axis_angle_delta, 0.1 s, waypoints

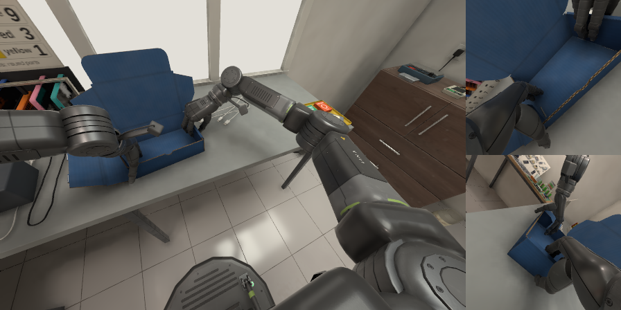R 607 -104 37, 11 28 -95, -22 94 25, 18, tips 14 23 124, 24 57 125, 6 56 124, -10 45 57, -21 42 51. L 524 91 26, -17 4 -99, -99 -1 17, 96, tips -2 4 121, 21 -103 125, 4 -111 124, -10 -100 123, -28 -103 103. Base. Head -24 40. Camera 182 -35 447, 53 -31 -79, -40 -91 9

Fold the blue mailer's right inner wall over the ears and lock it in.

right position: -0.1 -0.2 -2.1; rotation: -0.61 0.79 -0.03 1.9; gripper: 1.9; thumb: 0.0 -0.1 0.0; index: 0.0 -0.1 -0.1; middle: 0.0 -0.1 0.0; ring: 0.0 0.0 0.0; little: 0.0 -0.1 0.1
left position: -0.1 0.0 -0.4; rotation: 0.27 0.95 0.15 1.2; gripper: 9.1; thumb: -0.1 -0.1 0.0; index: 0.0 -0.2 -0.1; middle: -0.3 0.6 0.2; ring: 0.2 -0.1 0.1; little: 0.0 0.0 0.1
base: 0.0 0.0 0.0
head: 0.2 0.0
